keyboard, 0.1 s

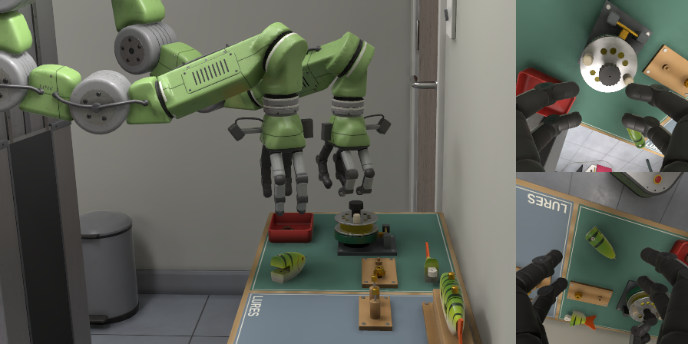R 28 434 1390, 0 100 0, -19 0 98, 86, tips 19 -51 146, 18 51 146, -18 51 147, -18 -51 147. L 144 468 1521, -6 100 -2, 36 0 -93, 45, tips 18 30 131, 18 -30 131, -18 -30 130, -18 30 130. Base. Camera 1359, -1 27 96, 100 4 0

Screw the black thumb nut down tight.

L> a8 r11 w16 q5 l1
